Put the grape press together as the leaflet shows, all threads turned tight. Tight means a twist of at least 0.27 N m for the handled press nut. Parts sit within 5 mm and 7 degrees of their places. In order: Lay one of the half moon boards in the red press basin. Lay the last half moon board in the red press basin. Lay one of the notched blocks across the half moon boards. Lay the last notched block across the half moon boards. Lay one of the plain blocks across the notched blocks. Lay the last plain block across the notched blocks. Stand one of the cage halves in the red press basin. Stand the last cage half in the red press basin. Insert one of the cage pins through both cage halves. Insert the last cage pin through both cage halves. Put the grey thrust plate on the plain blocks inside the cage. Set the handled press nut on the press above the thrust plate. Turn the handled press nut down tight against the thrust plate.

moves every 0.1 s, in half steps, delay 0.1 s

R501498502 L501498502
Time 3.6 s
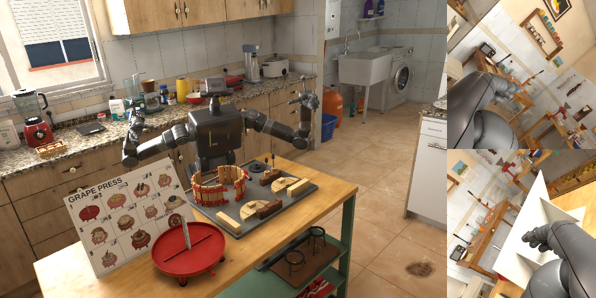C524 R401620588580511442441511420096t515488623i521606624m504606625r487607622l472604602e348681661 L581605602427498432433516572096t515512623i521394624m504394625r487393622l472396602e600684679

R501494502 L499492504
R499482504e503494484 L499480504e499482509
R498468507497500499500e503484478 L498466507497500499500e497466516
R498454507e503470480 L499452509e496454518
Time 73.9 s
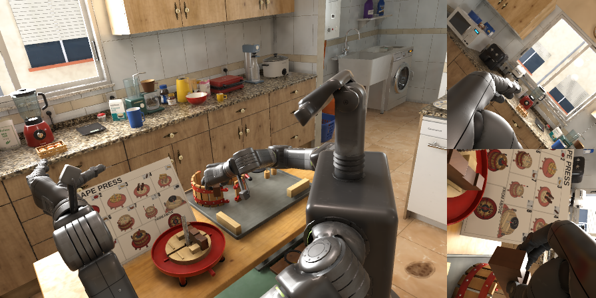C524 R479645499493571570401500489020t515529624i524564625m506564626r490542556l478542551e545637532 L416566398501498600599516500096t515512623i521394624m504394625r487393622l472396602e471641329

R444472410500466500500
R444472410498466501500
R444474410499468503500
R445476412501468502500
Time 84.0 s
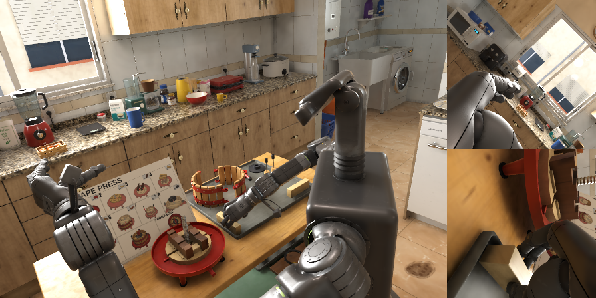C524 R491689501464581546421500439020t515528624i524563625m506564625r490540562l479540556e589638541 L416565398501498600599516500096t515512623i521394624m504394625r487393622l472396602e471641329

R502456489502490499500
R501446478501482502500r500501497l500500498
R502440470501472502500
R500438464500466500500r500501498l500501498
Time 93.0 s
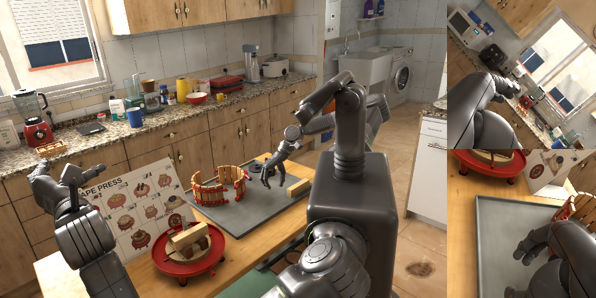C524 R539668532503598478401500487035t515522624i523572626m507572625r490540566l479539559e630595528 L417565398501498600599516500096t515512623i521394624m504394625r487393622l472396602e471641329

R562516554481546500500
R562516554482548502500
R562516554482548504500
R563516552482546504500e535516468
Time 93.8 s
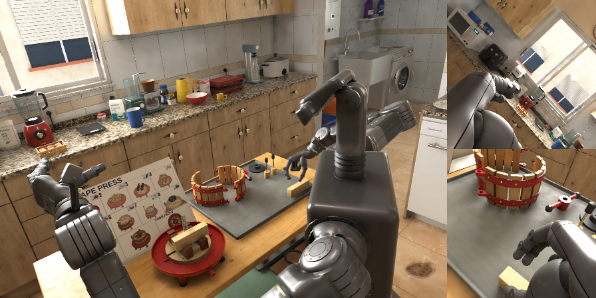C524 R565675555473587460417500555035t515522624i523572626m507572625r490540566l479539559e646599514 L417565398501498600599516500096t515512623i521394624m504394625r487393622l472396602e471641329

R552522543488540509500e526550467
R542524534490532508500
R532522525494524506500
R521514518497516503500
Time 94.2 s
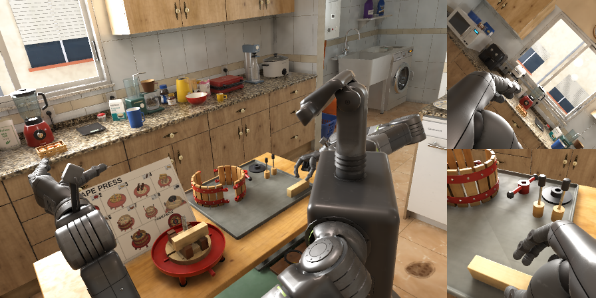C524 R574679563458582461433501574035t515522624i523572626m507572625r490540566l479539559e651609507 L417565398501498600599516500096t515512623i521394624m504394625r487393622l472396602e471641329

R509506507499508503500
R501500502
hold
hold
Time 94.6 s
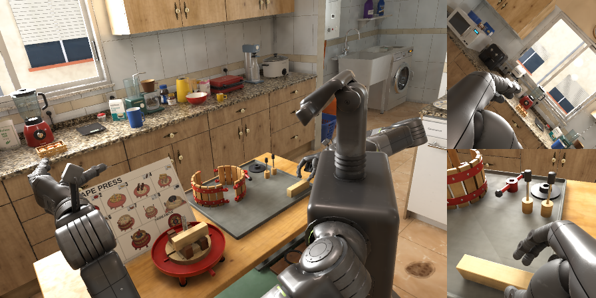C524 R577682565453580463438500579035t515522624i523572626m507572625r490540566l479539559e652611505 L417565398501498600599516500096t515512623i521394624m504394625r487393622l472396602e471641329

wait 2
R496498499
R493498498
hold
R496498499
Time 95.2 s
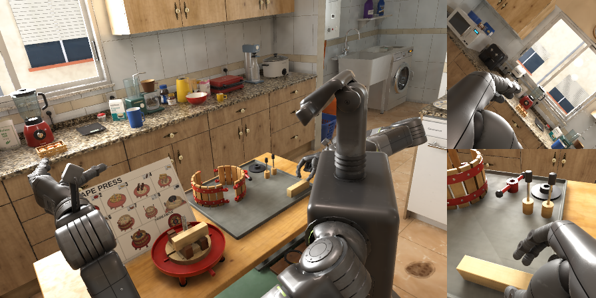C524 R577681565453580463438500579035t515522624i523572626m507572625r490540566l479539559e652611506 L417565398501498600599516500096t515512623i521394624m504394625r487393622l472396602e471641329

hold
hold
R497506499502502499500
R496516499
R496526499e497524503
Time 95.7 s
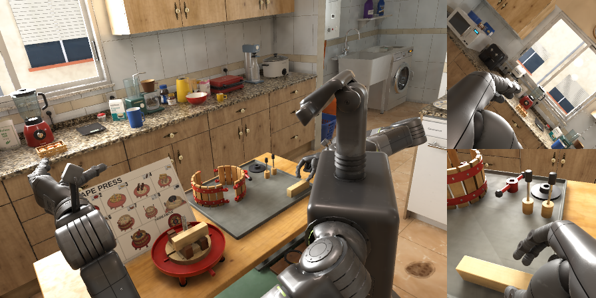C524 R576682565453581464439500579035t515522624i523572626m507572625r490540566l479539559e652611506 L417565398501498600599516500096t515512623i521394624m504394625r487393622l472396602e471641329

R496530501e498534501
R498524501e498528501
R497516499e497514503
Re500504500
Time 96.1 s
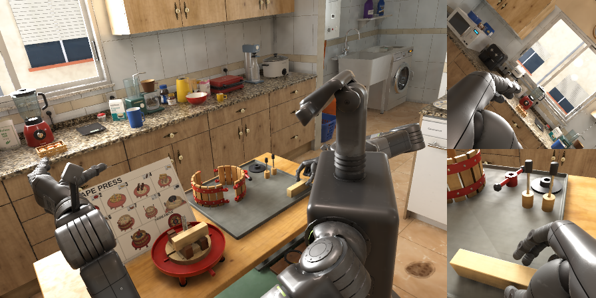C524 R576688566453581464439500579035t515522624i523572626m507572625r490540566l479539559e652617506 L417565398501498600599516500096t515512623i521394624m504394625r487393622l472396602e471640329

hold
hold
hold
hold
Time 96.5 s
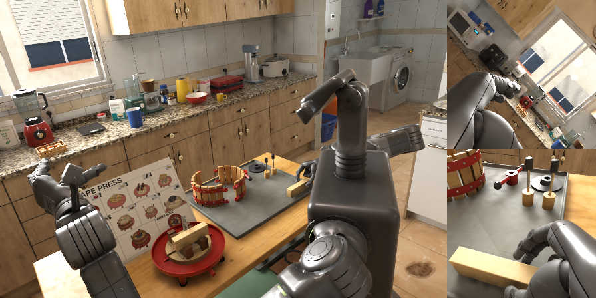C524 R576689566453581464439500579035t515522624i523572626m507572625r490540566l479539559e652617506 L417565398501498600599516500096t515512623i521394624m504394625r487393622l472396602e471640329

hold
Rt500504500i500494499m500495500
hold
Rt500504500i500494500
Rt500504500i500496500m500495500
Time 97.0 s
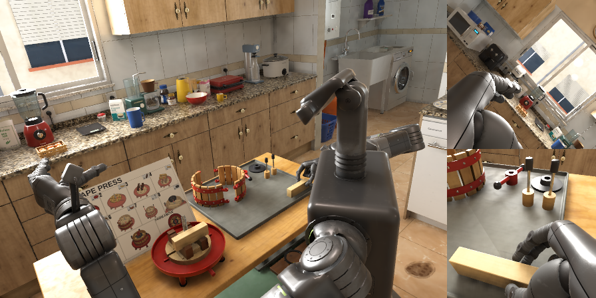C524 R576689566453581464439500579028t515524624i523567625m507568625r490540566l479539559e652617506 L417565398501498600599516500096t515512623i521394624m504394625r487393622l472396602e471640329

Ri500496500
Rt500499500i500499500m500495500
Rt500505499i500498499m500499499
Rt501515496i499494498m499495497r500501498l500500498
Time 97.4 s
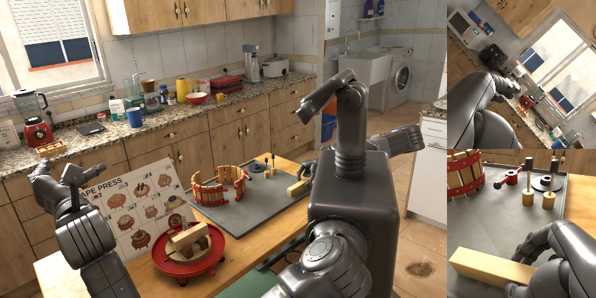C524 R576689566453581464439500579024t515525624i524564625m507564626r490540566l479539559e652617506 L417565398501498600599516500096t515512623i521394624m504394625r487393622l472396602e471640329

Rt502525492i499489497m499492496r500500497
Rt502525492i498488497m499489496l501500497
R498492501i498487496r500500497
R497482499m500488495r500500497l501501497
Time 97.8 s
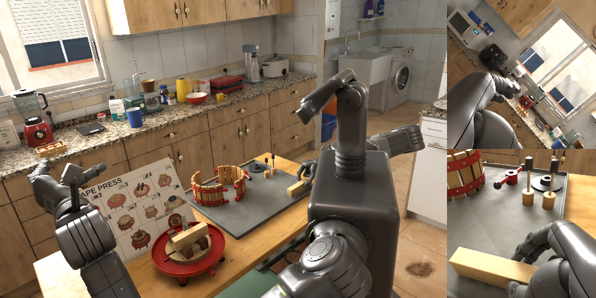C524 R576689566453581464439500579021t515528624i524564625m506564625r490540563l479539557e652617506 L417565398501498600599516500096t515512623i521394624m504394625r487393622l472396602e471640329

R487470500
R472460499t503524492r500500497l500500498
R447456500m499489496l500500498
R421454499
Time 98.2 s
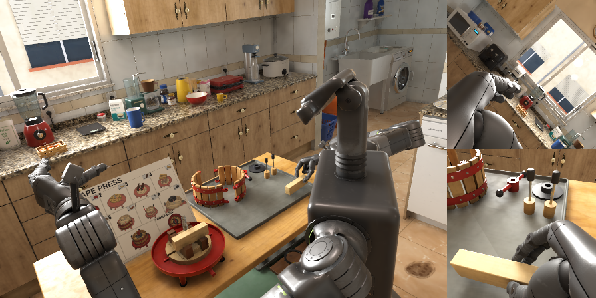C524 R573683566453581464439500579020t515528624i523563625m507564625r490540560l479540554e651614507 L417565398501498600599516500096t515512623i521394624m504394625r487393622l472396602e471640329

R401454497r500501498l500501498
R395456493
R395454487
R398452482500500500500r499501499l500501499
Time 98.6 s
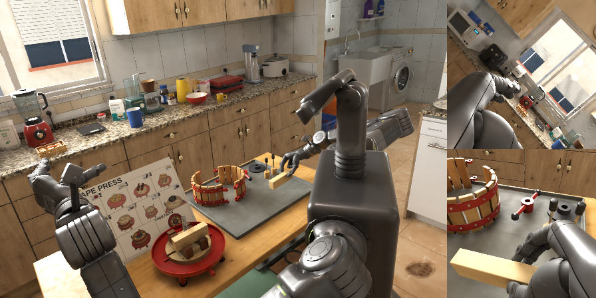C524 R553674565454581464439500579020t515528624i523563625m506564625r490541557l479540552e645606515 L417565398501498600599516500096t515512623i521394624m504394625r487393622l472396602e471640329

R400452476
R401452472
R399452466r500502499
R401452461e431442533
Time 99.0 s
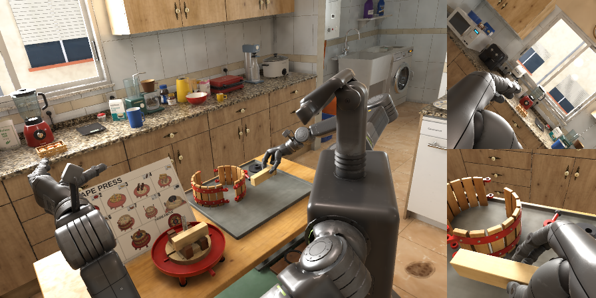C524 R533664560454581464439500579020t515528624i523563625m506564625r490541557l478541551e635595524 L417565398501498600599516500096t515512623i521394624m504394625r487393622l472396602e471640329

R403460456e437462531
R404472452e439486532
R408478450e455526535
R408486446e457558539
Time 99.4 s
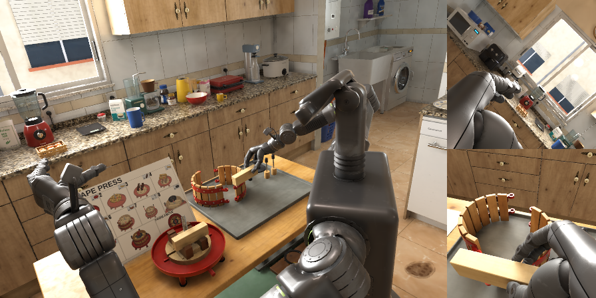C524 R516658552454581464438500579020t515528624i523563625m506564625r490543556l478541551e621587531 L417565398501498600599516500096t515512623i521394624m504394625r487393622l472396602e471641329

R408484444e457582541
R407492438
R410492433
R412498427
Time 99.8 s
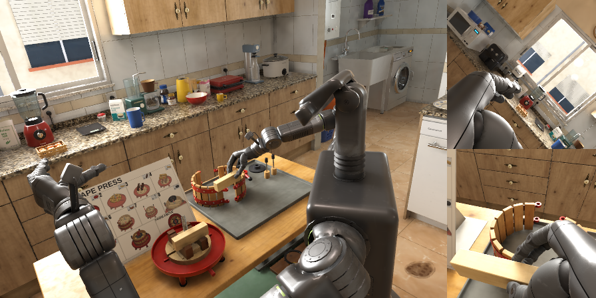C524 R497656540454581464439500579020t515528624i523563625m506564625r490543556l478541551e612602539 L417565398501498600599516500096t515512623i521394624m504394625r487393622l472396602e471641329

R418498425
R421500418
R425498415
R428500411
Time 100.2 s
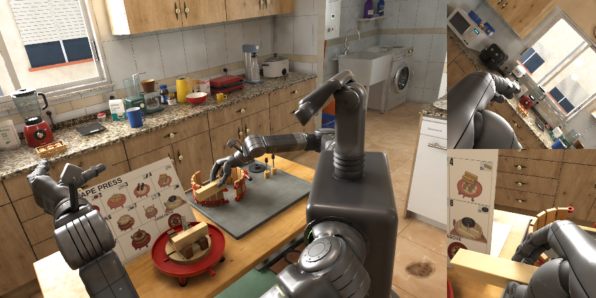C524 R478656523454581464439500579020t515528624i523563625m506564625r490543556l478541551e593628543 L416565398501499600599516500096t515512623i521394624m504394625r487393622l472396602e471641329

R431500408e386564477
R438500405e392548471
R444500403e396542465
R452500402e402538459
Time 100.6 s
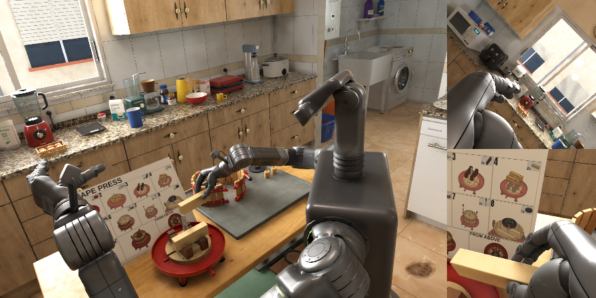C524 R464657504454581464439500579020t515528624i523563625m506564625r490543556l478541551e570643538 L416565398501498600599516500096t515512623i521394624m504394625r487393622l472396602e471641329

R459504404e410532456
R468504418e426524459
R477506432e443518465
R485504452
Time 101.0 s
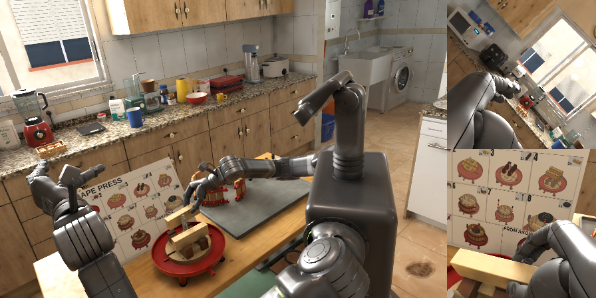C524 R456658485454581464439500579020t515528624i523563625m506564625r490543556l478541551e552649530 L416566398501498600599516500096t515512623i521394624m504394625r487393622l472396602e471641329

R494502470
R500500487
hold
hold
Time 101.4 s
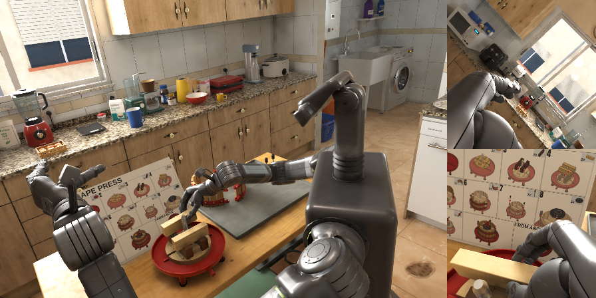C524 R454659480454581464439500579020t515528624i523563625m506564625r490543556l478541551e546651526 L416565398501498600599516500096t515512623i521394624m504394625r487393622l472396602e471641329

hold
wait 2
R507498502
hold
hold
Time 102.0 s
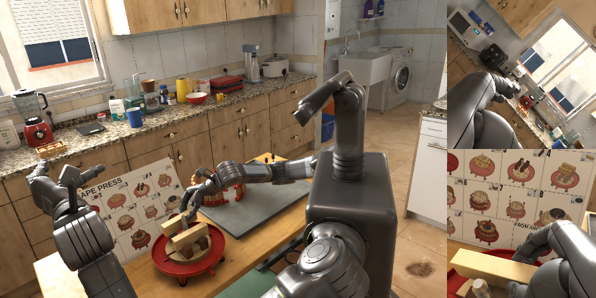C524 R454659480454581464439500579020t515528624i523563625m506564625r490543556l478541551e546651526 L416566398501498600599516500096t515512623i521394624m504394625r487393622l472396602e471641329

hold
R504502499499502503500
R506508498497504503500
R509514495498504505500
R509518495498506507500
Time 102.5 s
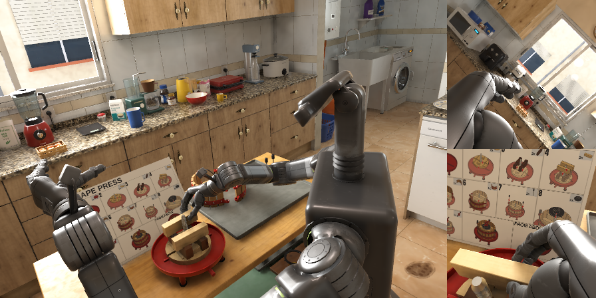C524 R455659480453581464440500580020t515528624i523563625m506564625r490543556l478541551e547652526 L416565398501498600599516500096t515512623i521394624m504394625r487393622l472396602e471641329

R507518495
R504516499499502503500
R502512499
R503508501
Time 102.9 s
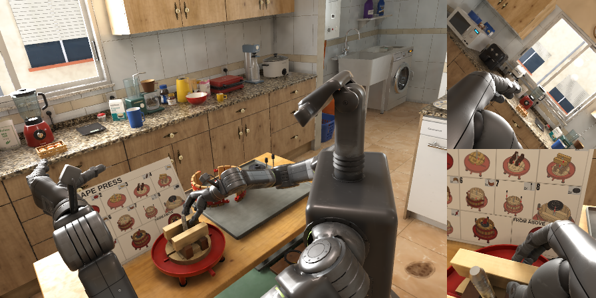C524 R456663479449579465442499581020t515528624i523563625m506564625r490543556l478541551e550655525 L416565398501498600599516500096t515512623i521394624m504394625r487393622l472396602e471641329

R503502501
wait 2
Rt501513497i499494498m500495498
Rt499500500i500499500m500499500
Rt500499500i500501500m500501500
Rt500499500i500502500m500502500
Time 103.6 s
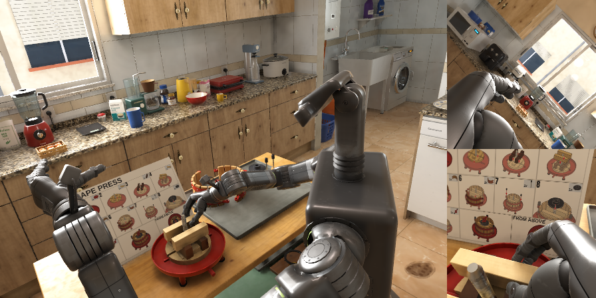C524 R455665479449578465442499581021t515528624i523564625m506564625r490543556l478541551e550656525 L416565398501498600599516500096t515512623i521394624m504394625r487393622l472396602e471641329

Rt500499500i500502500m500502500
Rt500498500i500503500m500503500
Rt500496500i500505500m500504500r500499502l500500502
Rt500497500m500504500r500498506l500499503
Rr500499505l501498506
